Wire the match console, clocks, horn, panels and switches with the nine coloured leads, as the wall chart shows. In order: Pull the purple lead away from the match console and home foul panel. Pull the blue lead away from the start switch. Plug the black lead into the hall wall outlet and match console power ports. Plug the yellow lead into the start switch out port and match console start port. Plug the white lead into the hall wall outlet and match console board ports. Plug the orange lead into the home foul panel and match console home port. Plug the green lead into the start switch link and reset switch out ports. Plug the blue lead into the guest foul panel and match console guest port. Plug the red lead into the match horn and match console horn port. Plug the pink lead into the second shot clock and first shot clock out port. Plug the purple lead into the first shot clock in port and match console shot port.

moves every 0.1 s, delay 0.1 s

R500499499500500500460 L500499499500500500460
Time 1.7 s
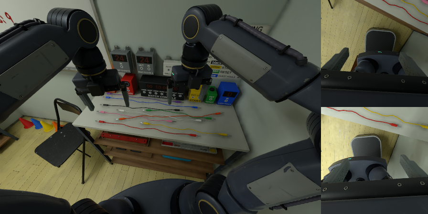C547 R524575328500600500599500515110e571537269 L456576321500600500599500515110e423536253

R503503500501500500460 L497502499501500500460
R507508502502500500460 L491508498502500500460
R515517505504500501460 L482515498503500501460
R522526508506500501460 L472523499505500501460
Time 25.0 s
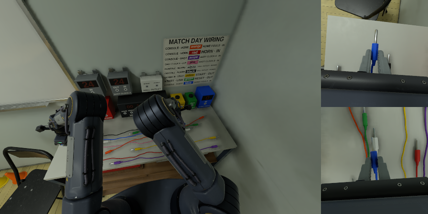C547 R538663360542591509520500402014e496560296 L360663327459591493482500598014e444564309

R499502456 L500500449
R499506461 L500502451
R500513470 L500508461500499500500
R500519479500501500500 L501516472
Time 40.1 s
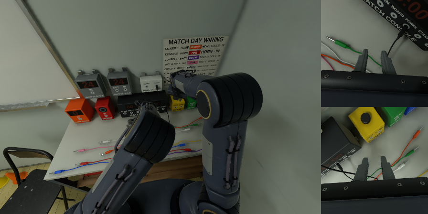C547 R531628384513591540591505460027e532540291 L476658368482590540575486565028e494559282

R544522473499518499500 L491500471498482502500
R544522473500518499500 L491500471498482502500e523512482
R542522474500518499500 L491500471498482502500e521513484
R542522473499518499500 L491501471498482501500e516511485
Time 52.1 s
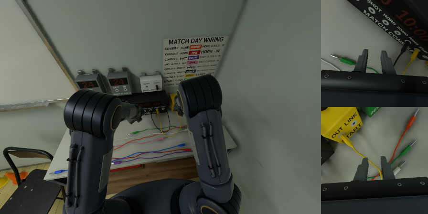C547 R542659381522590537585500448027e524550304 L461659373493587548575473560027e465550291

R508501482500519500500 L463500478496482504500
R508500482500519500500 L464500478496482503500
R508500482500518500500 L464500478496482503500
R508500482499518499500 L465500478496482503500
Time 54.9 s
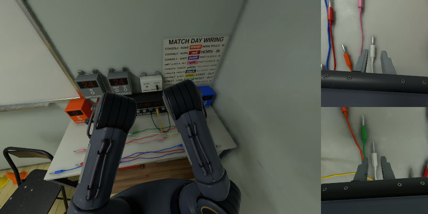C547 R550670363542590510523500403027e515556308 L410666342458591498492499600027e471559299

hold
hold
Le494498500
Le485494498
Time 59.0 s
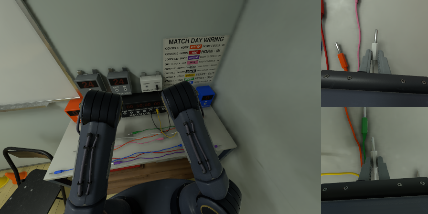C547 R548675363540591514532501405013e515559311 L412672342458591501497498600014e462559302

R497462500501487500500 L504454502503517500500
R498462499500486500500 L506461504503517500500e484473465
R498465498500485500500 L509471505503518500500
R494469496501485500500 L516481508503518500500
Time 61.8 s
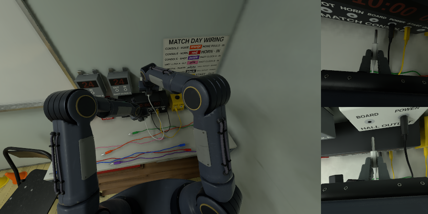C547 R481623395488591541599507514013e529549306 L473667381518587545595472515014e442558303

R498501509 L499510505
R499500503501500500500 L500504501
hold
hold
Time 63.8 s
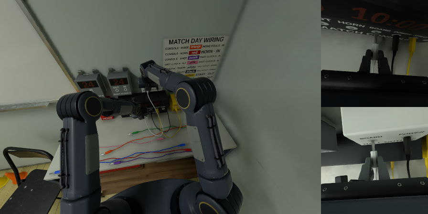C547 R479624405487590541599507516013e526556313 L472671389518587546595472515014e441565309

R498499515 L498500515
R497500518 L497500518
R497500519 L497500518
R498500517502500501500 L497500518
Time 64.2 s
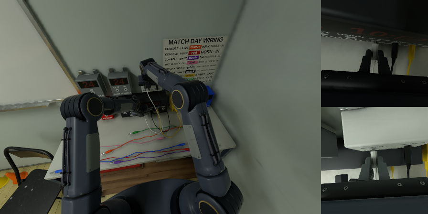C546 R478624411488591540599507515013e523562320 L471671395518588545595473515014e439569314

R499500512 L498500512
R499500512
hold
hold
R500500505 L499500505
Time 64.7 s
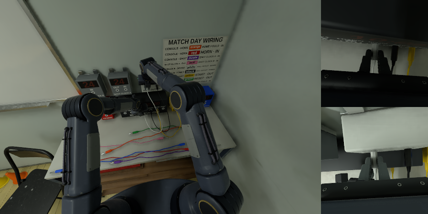C546 R478624412488591539599507515013e522564322 L471671397518588544595473515014e439571315

R501500498 L500500499
R501500497 L501500498502500500500
hold
hold
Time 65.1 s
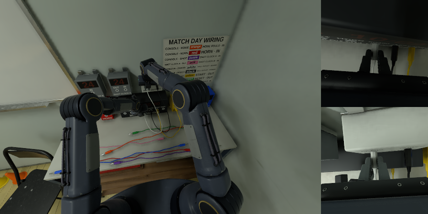C547 R479624410487590541599507516013e524561318 L471671394519587545595472515014e439569312

R501500498500500500514 L500500499501500500513
hold
hold
hold
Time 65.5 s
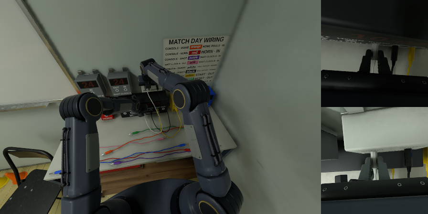C547 R479624410487590541599507516017e524561317 L471671394519587545595472514017e439569312

R500497498 L501498498
R500494496 L500494496
R502489492500501500500 L499490493
R504481486500503500500 L498481487500497501500
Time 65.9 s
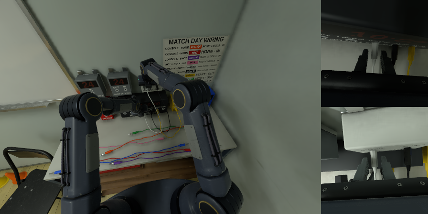C547 R479623409487590541599507516027e524560316 L471671393519587546595472514027e439568311

R507474480500505500500 L498475481500493501500
R515477473500508500500 L496473477500488502500
R523487469500511499500 L492479475499485503500
R531500468500511499500 L487488476499483503500
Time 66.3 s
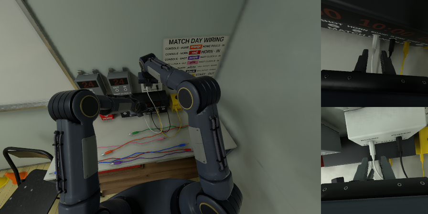C547 R482614401490590542599507508027e527552309 L470661386513587547593473524027e445557303

R538510468500511499500 L481495477498482502500
R543517473500511499500 L479499477498482502500
R544519481500512499500 L479500477499482503500
R547522490499513499500 L480500476499482503500
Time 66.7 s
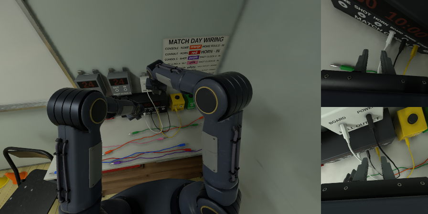C547 R498618388499590543599506491027e535543297 L462658377497588547585477548027e455551295

R549523498499514499500 L480500476498482502500e519496489
R550524503500515499500 L479501476498482502500e516498491
R550524503500515499500 L478500476498482502500
R550524503499515499500 L479500475497482502500
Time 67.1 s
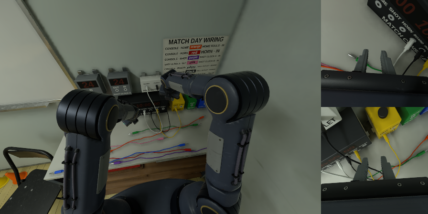C547 R519628387509590542595505470027e539541295 L453659367482589542569481570027e465548289

R549523503499515499500 L480500475497483502500
R550523503500515499500 L480500475498483502500
R550524503500515499500 L480500475498482502500
R550524503500515499500 L480500474497482502500
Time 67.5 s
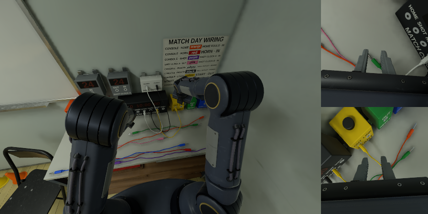C547 R541639388519591538586503449027e540544300 L444659356470590532548485586027e471548285

R550524503500515499500 L480500474497482501500
R550523502499515499500 L480500474497482501500
R548523502499514499500 L481500475497482501500
R546524503500514499500 L481500475498482500500
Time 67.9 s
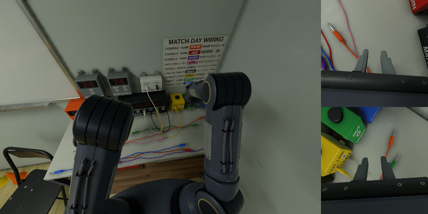C547 R563650390528591531572502431027e542549309 L435659345461590518523490597027e474548284

R542526502500515499500 L481500474498482500500
R529527500500514500500 L481500474497482500500
R517528499500513500500 L482501475497482500500
R508523499500510499500 L482503475497482500500
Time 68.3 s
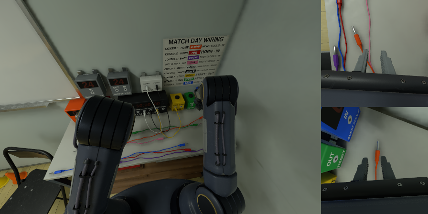C547 R581662391535591524555501417027e544558319 L427659334458591504496494600027e474548284

R502516499500506499500 L484507477497482500500
R499507498500503500500 L489514483497483499500
L494521490498485499500
L498520494499488499500
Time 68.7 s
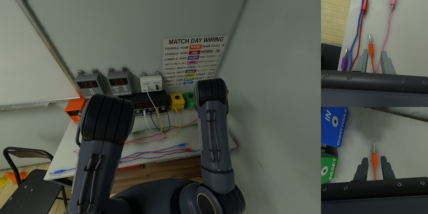C547 R583670391538591520546500411027e542564324 L420663326459591489469498595027e473551289

L500514497499492500500
R500499499 L500507499
R500499499 L500502499
hold
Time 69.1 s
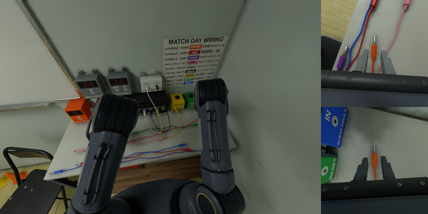C547 R583670390537591520546500411027e542564324 L420669324461590482457500590027e473556295

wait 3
R499499499
hold
R499499499
hold
hold
R499504499500500500494 L499505499500500500495
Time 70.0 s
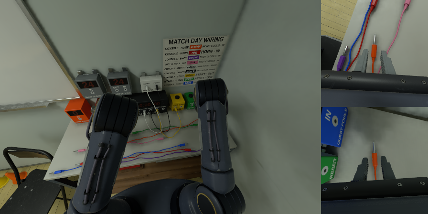C547 R583670391537591520546500411027e542564324 L420669324461590482457500590027e473556295

R499510499 L499511499
R498516499500501500500 L499516500500499499500
R498519499 L500519499
R498517499 L500518499
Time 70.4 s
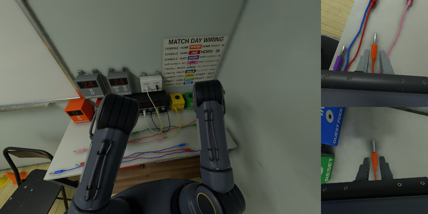C547 R582675390538591519545500411021e541566326 L420675324462591481457500590022e473559298

R499514498 L500515499
R500510498500501500500 L500511500
R500507499 L499507499
L499503499
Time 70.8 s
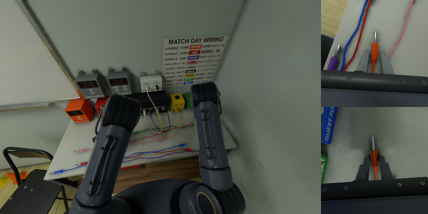C547 R582681390538591519544500410021e540571329 L420681324462591481457500590022e473563303

hold
hold
R500500499500500500479 L500500499500500500478
hold
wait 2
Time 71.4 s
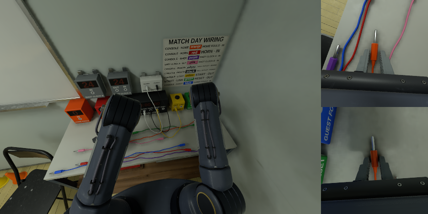C547 R582682391538591519544500410021e540571329 L420682324462591482457500590016e473564303

hold
hold
hold
hold
R498492498500498500500 L501493499500502500500
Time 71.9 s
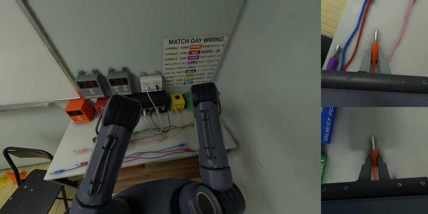C547 R582682391538591519544500410014e540571329 L420682324462591482457500590014e473564303

R497483498500496500500 L502484500500506500500
R496468498501493500500 L502471501500510500500
R496458498500490500500 L502462502500513500500
R495452498500489500500 L502456502500516500500
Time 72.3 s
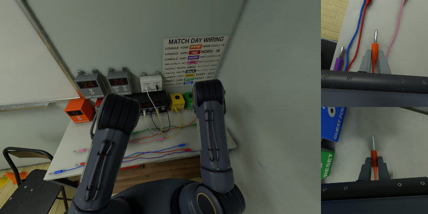C547 R581672390536591522552500414014e541566325 L421673325460591486467500594014e474559298

R494452497500488499500 L500455502500517500500e490469462
R488460493500488500500 L494461501500517500500e484473466
R482470486500489500500 L486469501500518500500
R472480479500489500500 L482478502500518501500
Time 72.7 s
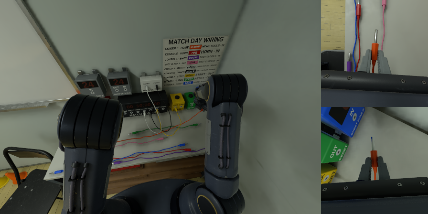C547 R577654388531591528566500425014e546553313 L419655326459591497492500600014e469546282

R463487472500489500500 L480485504500517501500
R459492469500490500500 L480489505500517500500
R457493468500490500500 L480491505500518500500
R456492468500489500500 L480492505500518500500
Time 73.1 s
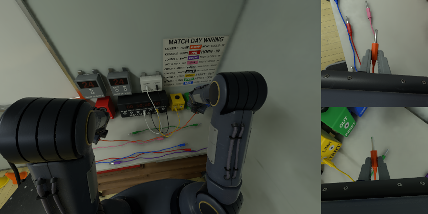C547 R561649377527591533577500437014e543544300 L411649329459591508519500598014e460540275

R457493468499490500500 L481492505501517500500
R456493468499490500500 L481491506501517500500
R456493470500489500500 L481492506500517500500
R454492475500489500500 L481492506500517500500
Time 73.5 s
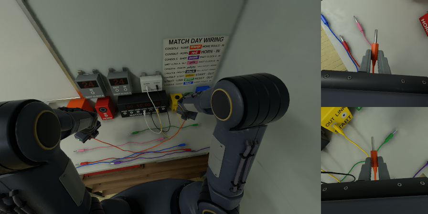C547 R541646363521591537587500450014e539538288 L402645332463591519545500589014e448537270

R452492481500489500500e495496487 L482492505500517500500
R449492487500488500500e493499492 L482492505500517500500
R448492493500488500500 L483492505501517500500
R446492496499488500500 L482491505501518500500
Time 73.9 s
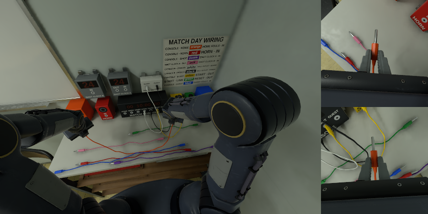C547 R519642356515590540594500466014e536536281 L394642334469591528566500575014e435536265

R446492496499488501500 L482491505500518500500
R447492496500488501500 L483492505500517500500
R447492497500488501500 L483492505500517500500
R447492496500488500500 L483491504500518501500
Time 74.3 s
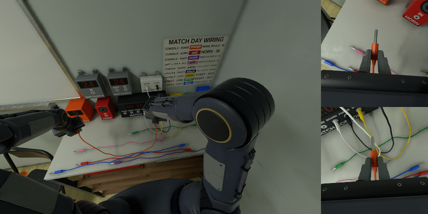C547 R495639355507591541599500484014e529537281 L386639337478591535584499555014e424537259

R447492497500488500500 L483491504500518501500
R448492496500488501500 L483493505500517500500
R447492497500488501500 L483495506500516500500
R448495499501489501500 L482500509500515500500
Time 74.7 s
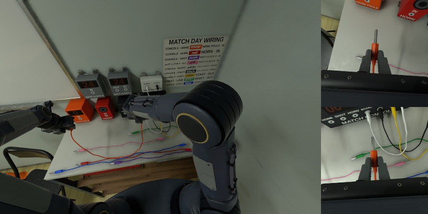C547 R472636354499591542600500502014e521540283 L378636340487591540595500531014e418539258

R453501503501491500500 L481506512500512500500
R460512510500493500500 L479515516501508501500
R467522517500496501500 L479523519501504501500
R473529523 L478529522
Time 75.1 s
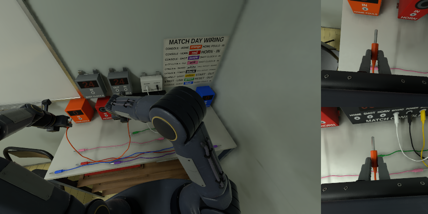C547 R452639358495591542599499514014e510547288 L369641346493591542599500516014e412544266

R475533525 L478531523
R477534525 L479531522
R479533523 L481530521
R485532520 L486529518
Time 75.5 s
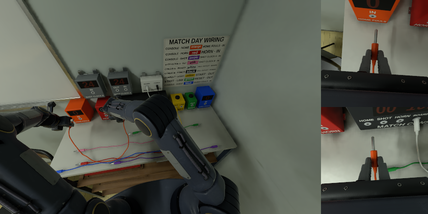C547 R440654369494591542599500515014e498561298 L359655356494591542599500516014e404554280

R491529517 L492526515
R495526514 L497523512
R498524512 L499522511
R500518508 L500516508
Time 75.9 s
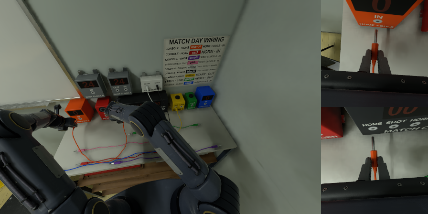C547 R436667376494591542599500515014e491574305 L356667363493591542599500516014e399565289

R501511505500500500500 L500510504
R501504502 L501503501
hold
L501498499
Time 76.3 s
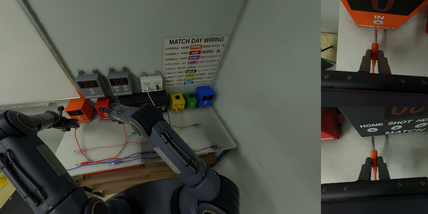C547 R436671378494591542599500515014e490578307 L356671365493591542599500516014e398569292

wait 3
R502499499 L502498500
hold
hold
R502499499
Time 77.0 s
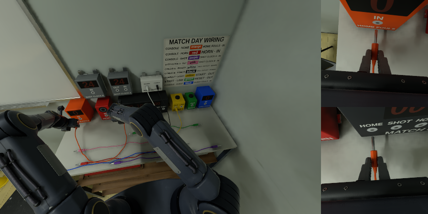C547 R436671378494591542599500515014e490578307 L356671365493591542599500516014e398569292

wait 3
R501498502 L501499502500501500500
R501498505500499500500 L501499505
R500499508 L501499508
R500499511 L500499510500501500500
